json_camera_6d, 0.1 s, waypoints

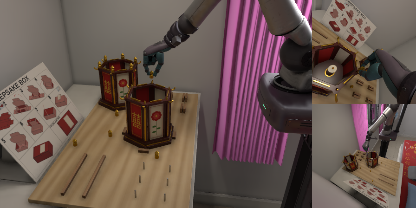R -18 -124 1150, -10 86 50, -98 -17 9, 2, tips 15 34 124, 16 57 125, 6 44 64, -10 42 57, -21 39 54. Base. Camera 696, 0 -88 -48
{"arm": {"position": [-0.018, -0.124, 1.150], "rotation": [-0.163, 0.485, -0.859, -0.981, -0.168, 0.091], "gripper": 0.002, "thumb": [0.015, 0.034, 0.124], "index": [0.016, 0.057, 0.125], "middle": [0.006, 0.044, 0.064], "ring": [-0.010, 0.042, 0.057], "little": [-0.021, 0.039, 0.054]}, "base": [0.000, 0.000, 0.000]}

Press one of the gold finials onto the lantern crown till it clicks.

{"arm": {"position": [-0.016, -0.116, 1.156], "rotation": [-0.158, 0.485, -0.860, -0.983, -0.164, 0.089], "gripper": 0.001, "thumb": [0.017, 0.046, 0.121], "index": [0.018, 0.047, 0.122], "middle": [0.006, 0.044, 0.064], "ring": [-0.010, 0.042, 0.057], "little": [-0.021, 0.039, 0.054]}, "base": [-0.001, -0.001, 0.000]}
